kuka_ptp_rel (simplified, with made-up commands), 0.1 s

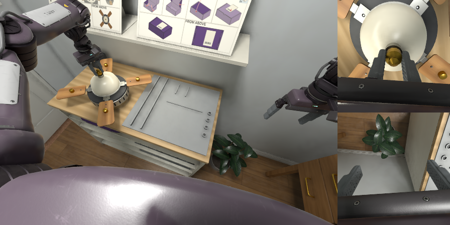R joints 146 61 -145 110 -78 21 129, 433 -358 1092, 0 0 -100, 0 100 0, 110. L joints 105 36 -134 38 -77 34 149, 601 476 1039, 0 0 -100, -84 55 0, 26. Torso joints 800. Base. Head 10 57. Camera 124 12 1498, 53 10 -84, 18 -98 0

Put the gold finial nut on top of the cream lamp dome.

L: PTP_REL {A1 0.87, A2 -0.04, A3 -2.07, A4 1.24, A5 1.49, A6 1.29, A7 -9.70}
L: GRIP(0.0)
